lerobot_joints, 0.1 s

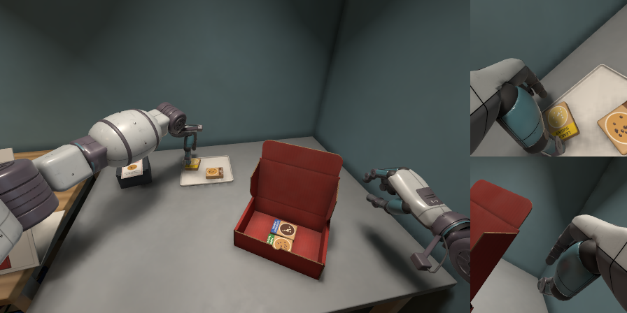R joints 25 33 11 128 41 -37 0, 696 -322 198, 74 19 -65, 62 17 76, 15, tips 22 33 153, 23 83 155, 9 54 93. L joints 101 33 -74 61 55 -56 34, 1009 269 75, 1 0 -100, -100 -4 -1, 58, tips 21 -4 153, 21 -111 154, 9 -55 93. Torso joints 428. Base. Head 5 34. Camera 227 8 600, 83 7 -56, 9 -100 0
{"right_j1.pos": 25.3, "right_j2.pos": 33.2, "right_j3.pos": 10.6, "right_j4.pos": 127.8, "right_j5.pos": 40.5, "right_j6.pos": -37.0, "right_j7.pos": -0.3, "right_grip.pos": 13, "right_thumb_x.pos": 21.6, "right_thumb_y.pos": 33.1, "right_thumb_z.pos": 153.5, "right_index_x.pos": 23.1, "right_index_y.pos": 83.0, "right_index_z.pos": 155.1, "right_middle_x.pos": 8.7, "right_middle_y.pos": 54.1, "right_middle_z.pos": 92.6, "left_j1.pos": 101.0, "left_j2.pos": 33.2, "left_j3.pos": -73.9, "left_j4.pos": 60.5, "left_j5.pos": 54.6, "left_j6.pos": -56.1, "left_j7.pos": 33.9, "left_grip.pos": 49, "left_thumb_x.pos": 21.0, "left_thumb_y.pos": -4.4, "left_thumb_z.pos": 153.0, "left_index_x.pos": 21.3, "left_index_y.pos": -111.4, "left_index_z.pos": 154.4, "left_middle_x.pos": 8.9, "left_middle_y.pos": -54.8, "left_middle_z.pos": 92.8, "t1.pos": 428.3, "forward.pos": 0.0, "left.pos": 0.0, "turn_left.pos": 0.0, "pan.pos": 5.0, "tilt.pos": 34.1}

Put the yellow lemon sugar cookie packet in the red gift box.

{"right_j1.pos": 25.3, "right_j2.pos": 33.2, "right_j3.pos": 10.6, "right_j4.pos": 127.8, "right_j5.pos": 40.6, "right_j6.pos": -37.0, "right_j7.pos": -0.3, "right_grip.pos": 12, "right_thumb_x.pos": 21.5, "right_thumb_y.pos": 33.9, "right_thumb_z.pos": 152.7, "right_index_x.pos": 23.3, "right_index_y.pos": 83.1, "right_index_z.pos": 155.2, "right_middle_x.pos": 8.7, "right_middle_y.pos": 54.1, "right_middle_z.pos": 93.2, "left_j1.pos": 100.7, "left_j2.pos": 33.1, "left_j3.pos": -73.9, "left_j4.pos": 60.5, "left_j5.pos": 54.4, "left_j6.pos": -55.8, "left_j7.pos": 34.0, "left_grip.pos": 49, "left_thumb_x.pos": 21.1, "left_thumb_y.pos": -4.7, "left_thumb_z.pos": 153.0, "left_index_x.pos": 21.3, "left_index_y.pos": -110.7, "left_index_z.pos": 154.4, "left_middle_x.pos": 8.9, "left_middle_y.pos": -54.4, "left_middle_z.pos": 92.3, "t1.pos": 428.3, "forward.pos": 0.1, "left.pos": 0.0, "turn_left.pos": 0.0, "pan.pos": 5.0, "tilt.pos": 34.1}
